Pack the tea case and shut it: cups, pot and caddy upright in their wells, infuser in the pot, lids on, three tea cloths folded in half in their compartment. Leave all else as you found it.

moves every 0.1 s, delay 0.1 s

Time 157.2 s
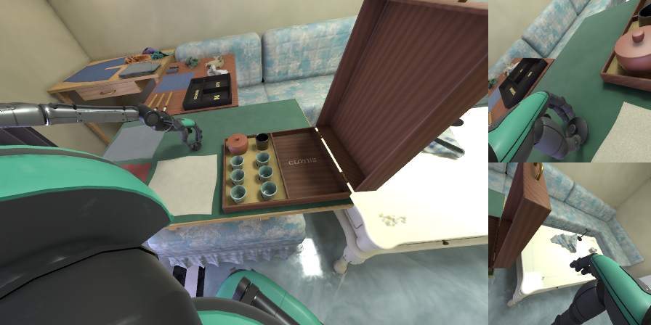C549 R597529267500600500556500583096t515488623i521606624m504606625r487607622l472604602e616533188 L433608374500600500456500410028t515473624i524430625m506430625r490460565l479461559e388518289 E535540

hold
Lt500499501i500503500m500503500
Lt500496500i500507499m500506499
Lt500495500m500506500
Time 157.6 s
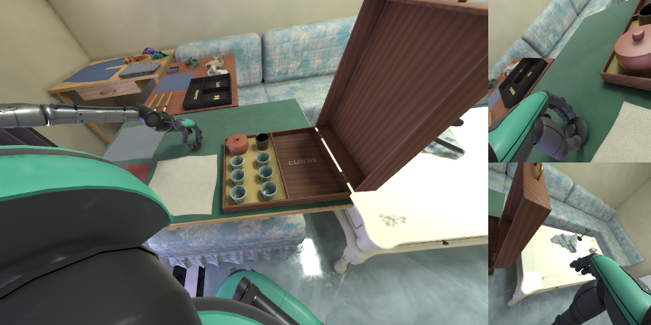C549 R597529267500600500556500583096t515488623i521606624m504606625r487607622l472604602e616533188 L433608375500600500456500410030t515476624i524430626m506430626r490460566l479461560e388518289 E535540

Lt500495500i500506500m500505500
Lt500495500i500504500m500504500
Lt500496500i500504500m500505500
Lt500495500i500505500m500505500
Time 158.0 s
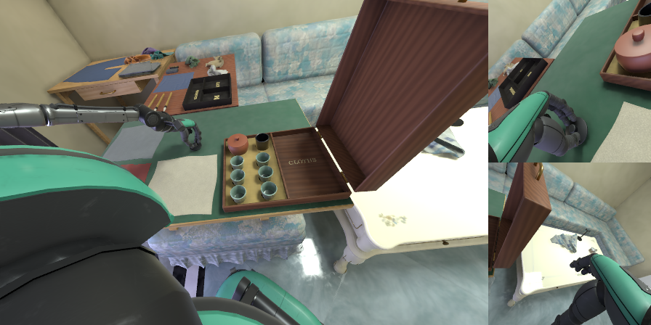C549 R597529267500600500556500583096t515488623i521606624m504606625r487607622l472604602e616533188 L433608375500600500456500410018t515470625i524437625m506437625r490460566l479461560e388518289 E535540

Lt500495500i500504500m500505500
Lt500495500i500505500m500505500
Lt499500500i500505500m500500499
Li500505500m500500499
